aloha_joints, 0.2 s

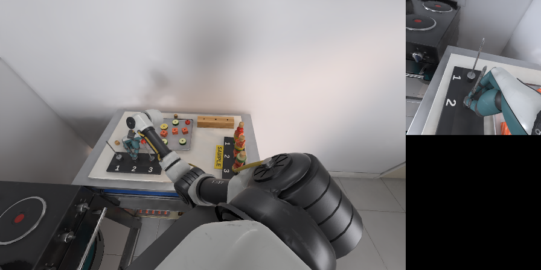R joints 30 -5 81 28 -86 -16, 550 -75 81, -21 32 -92, 87 49 -3, 0, tips 15 39 124, 16 54 125, 7 45 64, -10 42 58, -21 41 53. Torso joints 451. Base. Head -43 50. Camera 49 -55 689, 47 -43 -77, -68 -73 0
[0.521, -0.086, 1.413, 0.495, -1.502, -0.272, 0.00, 0.015, 0.039, 0.124, 0.016, 0.054, 0.125, 0.007, 0.045, 0.064, -0.010, 0.042, 0.058, -0.021, 0.041, 0.053, 0.451, 0.000, 0.000, 0.000, -0.745, 0.880]

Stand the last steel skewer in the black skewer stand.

[0.518, -0.085, 1.408, 0.496, -1.494, -0.277, 0.00, 0.016, 0.045, 0.122, 0.017, 0.048, 0.123, 0.007, 0.045, 0.064, -0.010, 0.042, 0.058, -0.021, 0.040, 0.053, 0.451, 0.000, 0.000, 0.000, -0.745, 0.880]
